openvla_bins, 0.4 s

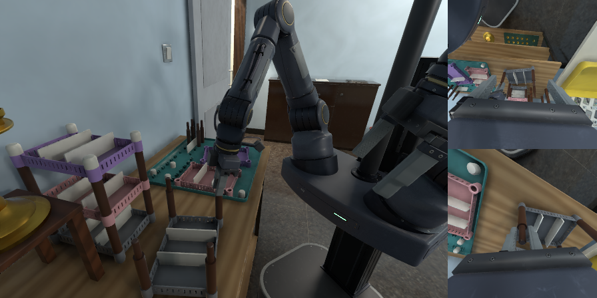R -17 112 604, -20 90 38, 26 43 -87, 24. L 236 27 335, -40 77 50, -29 42 -86, 110. Base. Camera 1273, 0 -90 -43

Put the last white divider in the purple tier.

127 124 125 128 128 128 64 128 128 128 128 128 128 255 128 128 128
